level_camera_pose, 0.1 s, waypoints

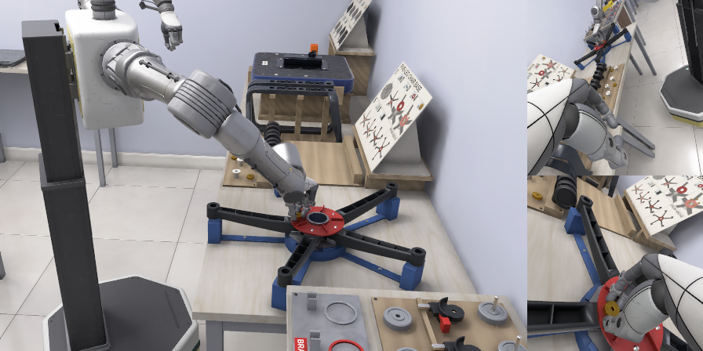R 120 746 1223, 0 100 0, 56 0 83, 18, tips 16 33 134, 26 68 135, 6 67 135, -11 47 60. L -360 528 2119, 0 100 0, -54 0 84, 4, tips 17 -36 122, 19 -66 124, 7 -47 80, -11 -43 71. Base. Camera 1620, 2 46 89, 100 -4 0
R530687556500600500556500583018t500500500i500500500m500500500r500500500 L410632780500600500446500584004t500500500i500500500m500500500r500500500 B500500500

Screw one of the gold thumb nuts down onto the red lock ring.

R530686556500600499556500583019t500499500i500501500m500501500r500499500 L410632780500600500446500584003 B500500501
